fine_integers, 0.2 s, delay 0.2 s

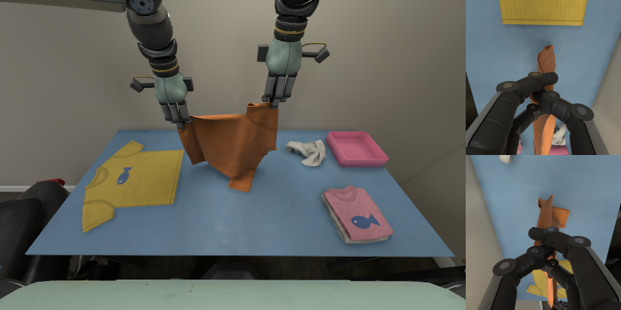R 540 -111 376, 8 1 -100, -100 0 -8, 0, tips 0 5 139, 23 -8 140, 0 17 150, -23 -9 140. L 528 155 312, 7 0 -100, 100 0 7, 0, tips 0 -5 140, 23 8 140, 0 -17 150, -23 6 142. Base. Head 0 49. Camera 133 1 602, 66 0 -75, 0 -100 0
53979,-11106,37582,-21734,21811,-799,0,0,496,13920,2303,-846,13972,0,1732,14955,-2303,-896,14002,52828,15468,31153,21811,21869,739,0,0,-476,13959,2303,830,14043,0,-1663,14963,-2303,648,14152,0,0,0,17,8492

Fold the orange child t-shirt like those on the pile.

49065,-11135,41243,-22018,22087,-198,0,0,1843,12941,2303,-875,13953,0,-974,13848,-2303,-924,13983,48609,15398,34854,22044,22102,210,0,0,-1871,12955,2303,753,14046,0,988,13891,-2303,888,14024,-8,6,0,46,8503
